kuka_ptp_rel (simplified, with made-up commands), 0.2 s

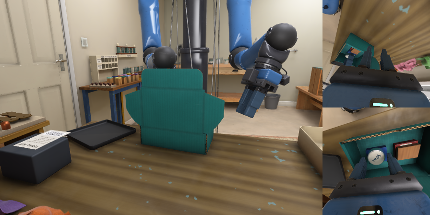R joints -25 17 80 0 -96 31, 493 -31 56, 0 1 -100, 11 99 1, 59. L joints 13 9 98 24 -98 -71, 525 217 125, 23 -36 -91, 89 45 5, 28. Torso joints 711. Base. Camera 1119 135 288, -93 -27 -26, -27 96 -2

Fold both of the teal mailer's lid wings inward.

R: PTP_REL {A1 0.66, A2 -1.35, A3 7.35, A4 -0.62, A5 -5.02, A6 -4.80}
R: GRIP(56.5)
L: PTP_REL {A1 -0.08, A2 0.00, A3 0.06, A4 -0.05, A5 -0.02, A6 0.08}
